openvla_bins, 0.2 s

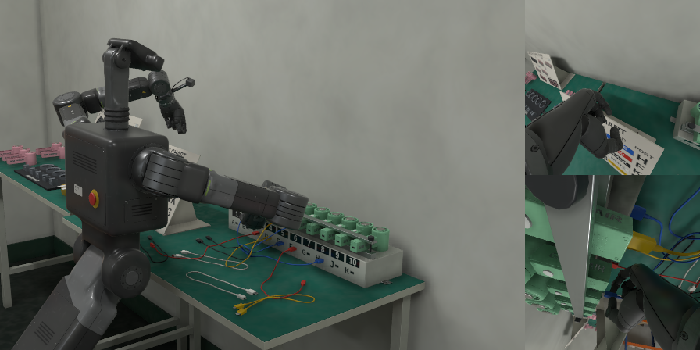R -39 122 2244, -34 -20 92, -16 97 15, 0, tips 16 37 106, 20 55 109, 6 45 62, -11 43 56, -22 42 51. L -279 -142 2398, 26 96 12, -4 14 -99, 14, tips 17 -27 107, 17 -67 108, 6 -44 74, -10 -41 66, -22 -39 60. Base. Camera 776, 1 -97 -25

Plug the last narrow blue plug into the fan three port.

129 127 129 127 128 129 0 128 128 128 128 128 128 128 128 128 128 128 128 128 128 128 128 128 128 128 128 128 36 128 128 128 128 128 128 128 128 128 128 128 128 128 128 128 128 128 128
